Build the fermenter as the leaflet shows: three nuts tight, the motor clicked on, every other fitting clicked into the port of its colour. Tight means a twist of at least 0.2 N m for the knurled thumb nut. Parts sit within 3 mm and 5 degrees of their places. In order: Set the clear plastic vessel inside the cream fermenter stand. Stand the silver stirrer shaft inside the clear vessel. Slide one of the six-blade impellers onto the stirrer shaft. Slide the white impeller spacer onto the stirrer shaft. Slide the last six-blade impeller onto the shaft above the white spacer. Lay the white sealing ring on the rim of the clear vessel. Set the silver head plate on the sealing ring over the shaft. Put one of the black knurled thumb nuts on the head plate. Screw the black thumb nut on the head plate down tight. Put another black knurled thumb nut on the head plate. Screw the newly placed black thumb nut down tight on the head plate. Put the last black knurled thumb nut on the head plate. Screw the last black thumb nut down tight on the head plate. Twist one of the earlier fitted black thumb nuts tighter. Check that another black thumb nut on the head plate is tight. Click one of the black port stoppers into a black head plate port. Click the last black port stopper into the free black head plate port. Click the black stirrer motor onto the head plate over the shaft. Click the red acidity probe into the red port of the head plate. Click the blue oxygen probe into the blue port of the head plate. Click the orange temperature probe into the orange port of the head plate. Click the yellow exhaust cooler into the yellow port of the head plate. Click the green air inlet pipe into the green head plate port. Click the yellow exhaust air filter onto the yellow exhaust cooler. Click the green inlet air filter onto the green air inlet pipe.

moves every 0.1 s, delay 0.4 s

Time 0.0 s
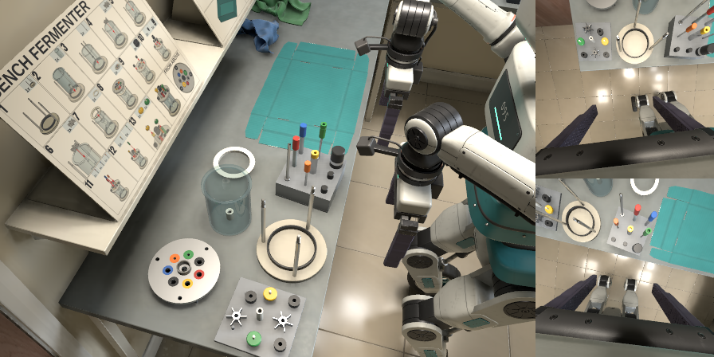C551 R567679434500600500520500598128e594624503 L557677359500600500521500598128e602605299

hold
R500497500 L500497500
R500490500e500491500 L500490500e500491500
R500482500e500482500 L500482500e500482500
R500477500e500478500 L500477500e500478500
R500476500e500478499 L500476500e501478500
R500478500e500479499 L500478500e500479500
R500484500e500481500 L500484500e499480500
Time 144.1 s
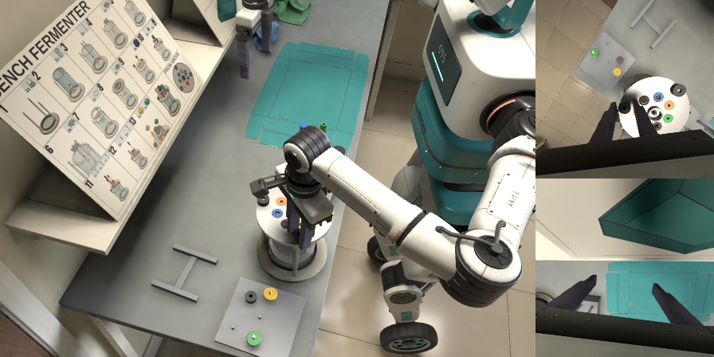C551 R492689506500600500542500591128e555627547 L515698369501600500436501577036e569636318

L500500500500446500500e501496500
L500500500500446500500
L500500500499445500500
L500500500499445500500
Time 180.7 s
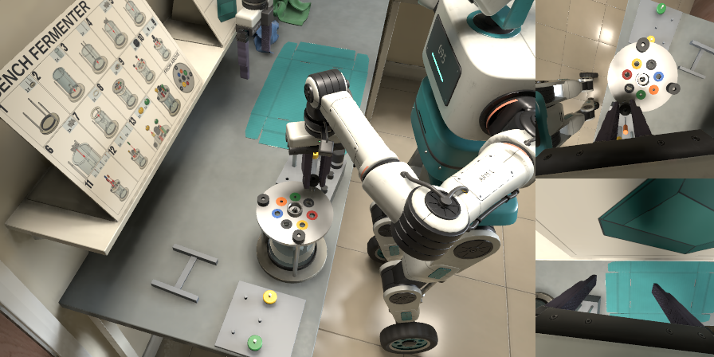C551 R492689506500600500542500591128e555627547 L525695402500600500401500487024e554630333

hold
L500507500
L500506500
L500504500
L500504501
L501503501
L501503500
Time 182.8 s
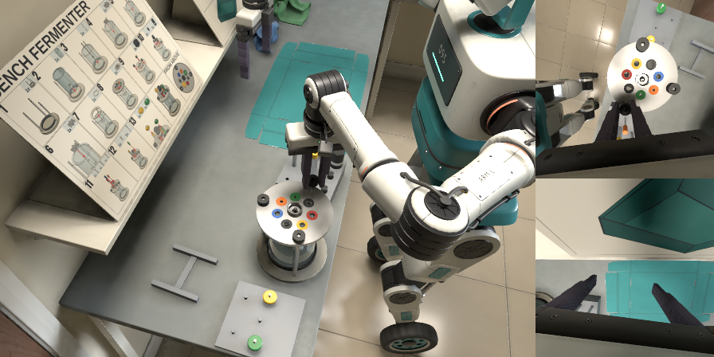C551 R492689506500600500542500591128e555627547 L525695402500600500401500487024e554630333

L503504501
L503503500
L503503498
L503504498
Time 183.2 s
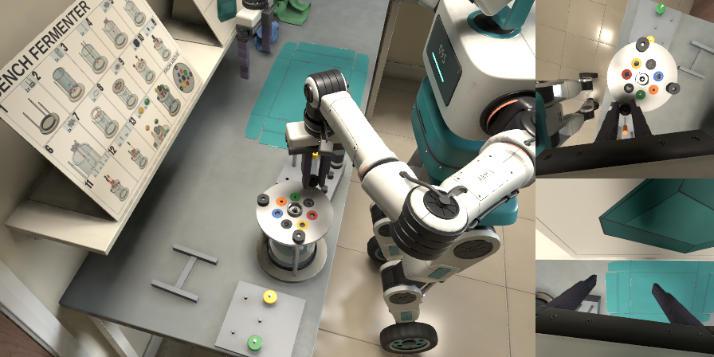C551 R492689506500600500542500591128e555627547 L525695402500600500401500487024e554630333

L503504497
L502504496
L500504496
hold
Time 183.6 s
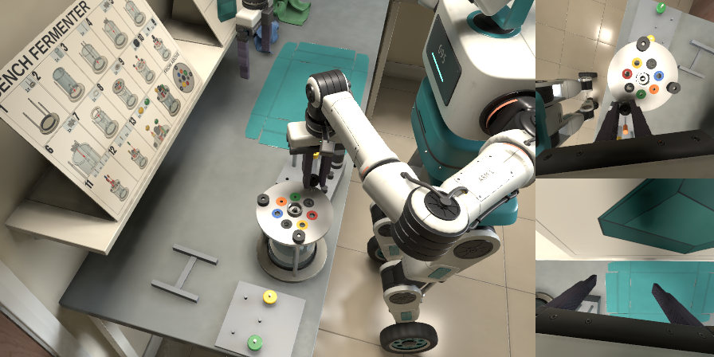C551 R492689506500600500542500591128e555627547 L525695402499600500401499487024e555630332

L498504497
L497504497
L497504498
L497504500
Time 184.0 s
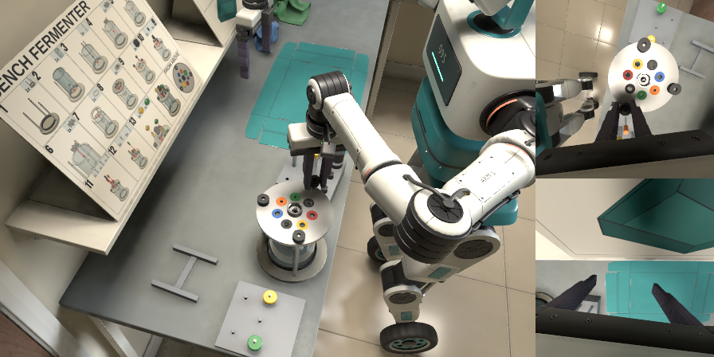C551 R492689506500600500542500591128e555627547 L525695401500600501401500487024e555630332

L497504501
L497504501
L497504502
L497503503
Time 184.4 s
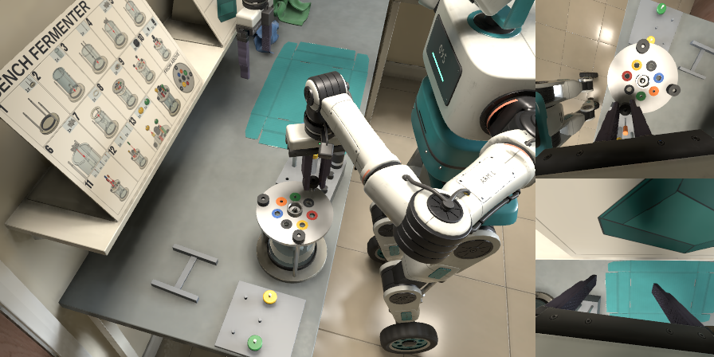C551 R492689506500600500542500591128e555627547 L525695401500600500401500487024e555630332

L499503503
L500504503
L501504503
L503503503
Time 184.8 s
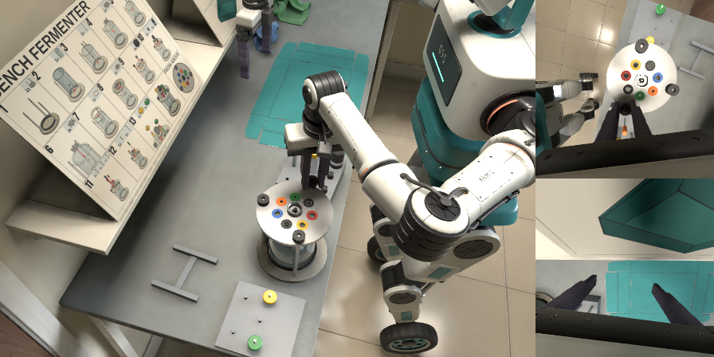C551 R492689506500600500542500591128e555627547 L524695401500600500401500487024e554630333

L503503503
L503504502
L504504502
L504504501
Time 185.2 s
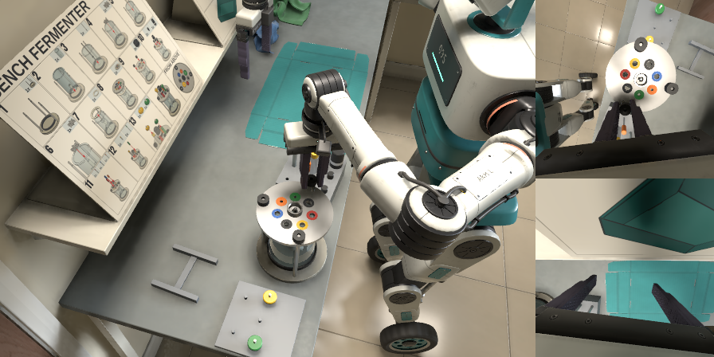C551 R492689506500600500542500591128e555627547 L524695402500600500401500487024e554630333

L504503500
L504504499
L504504498
hold
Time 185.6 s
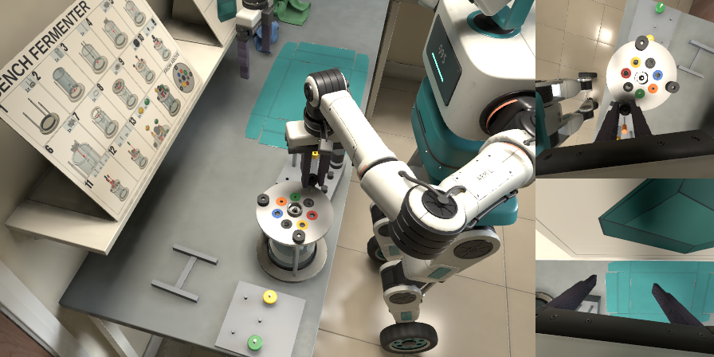C551 R492689506500600500542500591128e555627547 L525695403499600500401499487024e554630333

L503504497
L503504497
L503504497
L503504496
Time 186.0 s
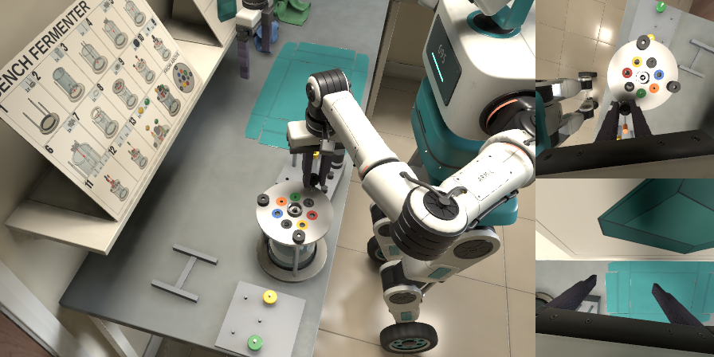C551 R492689506500600500542500591128e555627547 L525695403499600500401499487024e554630333

L502504496
L500504497
L500504497
hold
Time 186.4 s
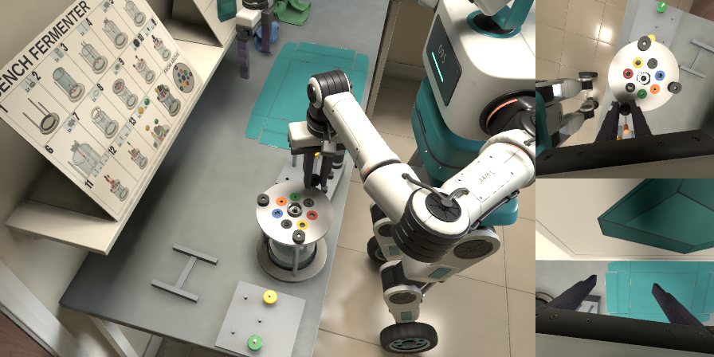C551 R492689506500600500542500591128e555627547 L526695402499600501401499487024e555630332

L499504496
L498504496
L498504496
L498504497
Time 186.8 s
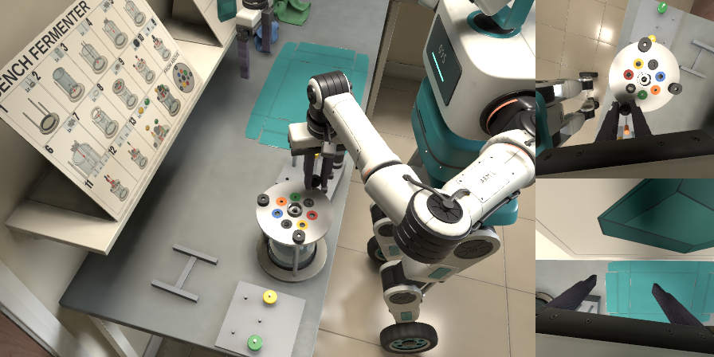C551 R492689506500600500542500591128e555627547 L526695401500600501401500487024e555631332

L498504498
L499501501
L500501501
L500502501
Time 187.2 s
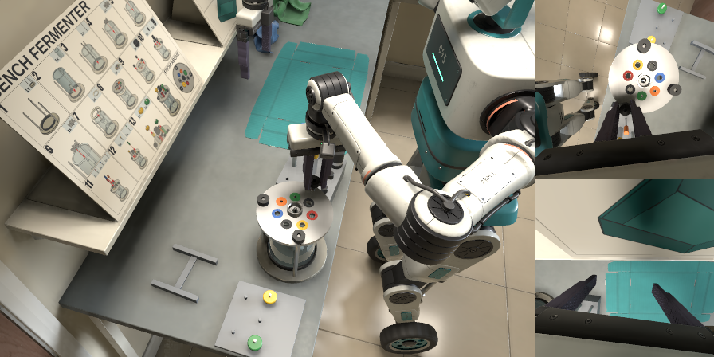C551 R492689506500600500542500591128e555627547 L525695400500600500401500487024e555631331

L500503500
L499504500501500501500
L499504500
L499504501
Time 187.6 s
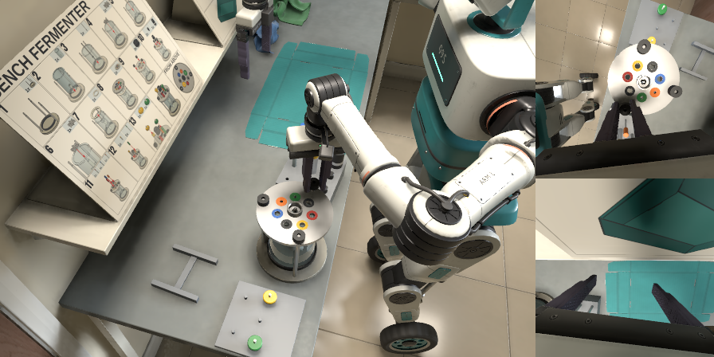C551 R492689506500600500542500591128e555627547 L525696400500600500401500487024e555631332

L499504501500500501500
L499505501
hold
L500505500
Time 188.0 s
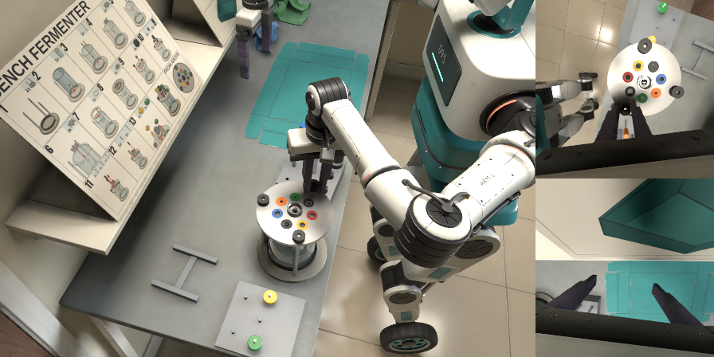C551 R492689506500600500542500591128e555627547 L525697400500600500401500487024e555632331

L500505500501500500500
L500504500
hold
L499500500500500500500
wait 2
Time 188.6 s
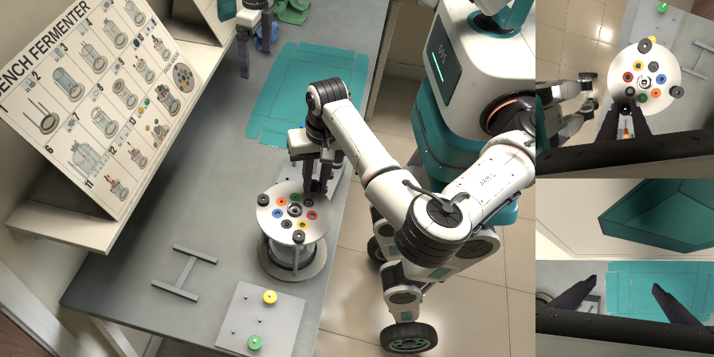C551 R492689506500600500542500591128e555627547 L525697400500600501401500487024e555632331

hold
hold
hold
L500500500500503500500
L500500500500521500500
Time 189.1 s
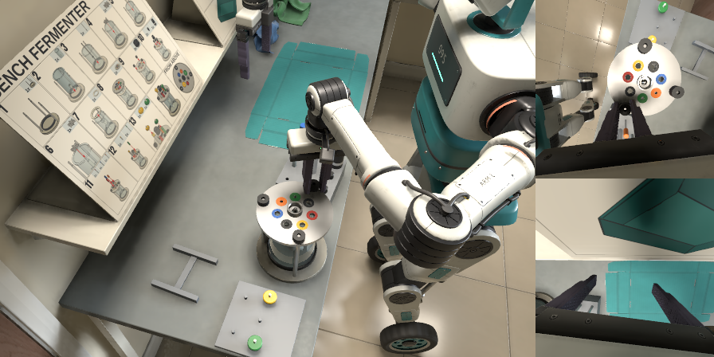C551 R492689506500600500542500591128e555627547 L525697400500600501401500487024e555632331

L500501500499540500500
L500501500499549500500
L501501500500550500500
L502501499500550500500e501500499
L503501499500551500500
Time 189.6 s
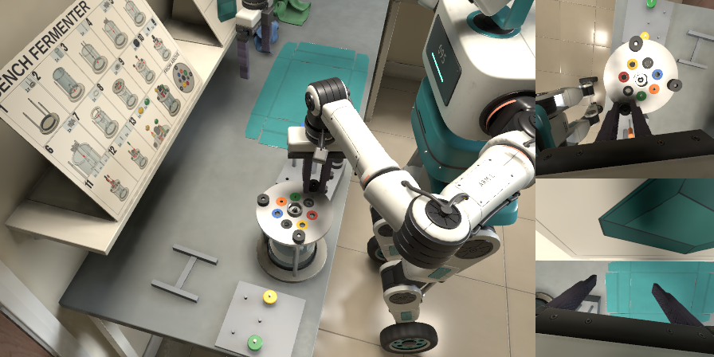C551 R492689506500600500542500591128e555627547 L525697400500600500402500518024e555633331

L504501498500551500500
L505501497500550500500
L505501497499550500500
L504501496499551500500
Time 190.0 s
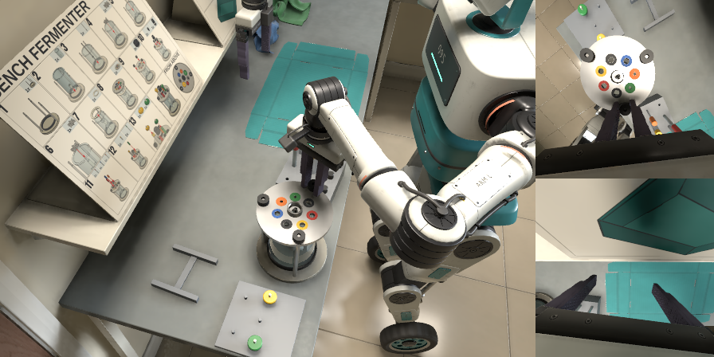C551 R492689506500600500542500591128e555627547 L524697401500600501441499581024e555634331

L503501495499551500500e502499498
L503501494499550500500
L502501492498550500500
L502501492498547500512
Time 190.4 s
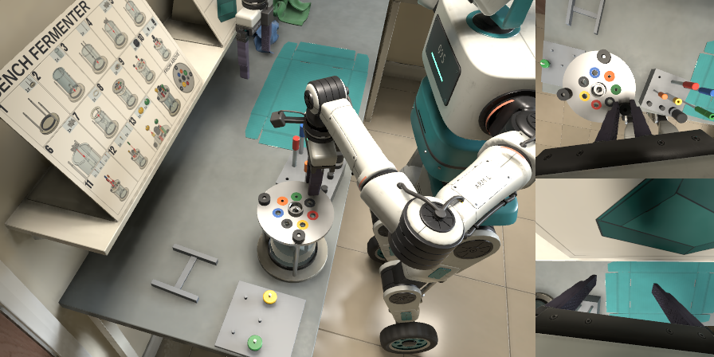C551 R492689506500600500542500591128e555627547 L525697402499600501514499599024e554636332

L501501491498529500500
L500502491497507500500
L500502491497479500500
L500501495498457500500
